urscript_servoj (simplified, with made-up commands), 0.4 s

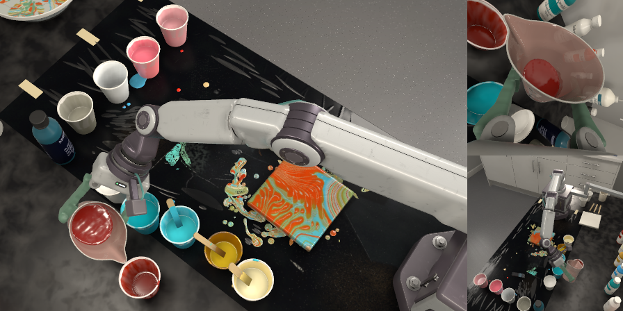R joints -16 77 46 60 50 30, 573 311 138, 14 73 -67, 75 37 55, 75. Camera 219 381 954, 26 -34 -90, -80 -61 0
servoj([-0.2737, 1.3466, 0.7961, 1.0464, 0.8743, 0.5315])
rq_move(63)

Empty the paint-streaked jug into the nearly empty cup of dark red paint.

servoj([-0.2930, 1.2510, 1.0357, 1.2399, 0.7200, 0.1224])
rq_move(69)
